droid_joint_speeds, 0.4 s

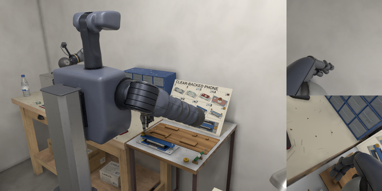R joints 60 16 -88 106 27 -74 66, 459 74 65, 0 0 -100, 89 46 0, 36, tips 15 22 124, 23 73 125, 7 73 125, -10 40 66, -21 39 59. L joints 33 19 53 134 62 -85 72, 434 407 526, 71 -68 17, -67 -73 -14, 96, tips 15 12 123, 21 -106 124, 4 -106 125, -13 -107 122, -28 -104 102. Torso joints 807. Base. Camera -552 -718 701, 74 59 -32, 61 -79 -4

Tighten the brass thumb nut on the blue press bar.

[0.13, 0.17, -0.11, 0.05, 0.30, 0.48, -0.58, 0.60, 0.000, 0.000, 0.000, 0.000, 0.000, 0.000, 0.000, 0.000, 0.000, 0.000, 0.000, 0.000, 0.000, 0.000, 0.000, -0.01, -0.01, 0.01, 0.00, 0.00, 0.00, -0.01, 0.00, 0.000, 0.000, 0.000, 0.000, 0.000, 0.000, 0.000, 0.000, 0.000, 0.000, 0.000, 0.000, 0.000, 0.000, 0.000, 0.002, 0.000, 0.000, 0.000]
